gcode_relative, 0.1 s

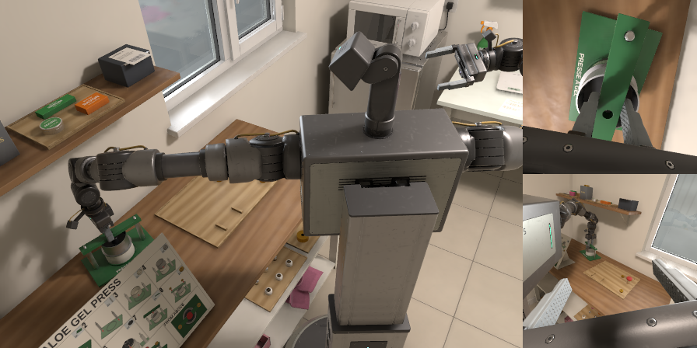R 374 -234 556, -4 99 -15, 92 10 38, 110. L 155 830 125, 0 0 -100, 73 68 0, 30. Base. Camera -723 218 1156, 74 6 -66, 2 -100 -7

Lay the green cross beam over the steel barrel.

T2 G91 G1 X0.0 Y0.0 Z0.0 A0.0 B0.0 C0.0 S0.1
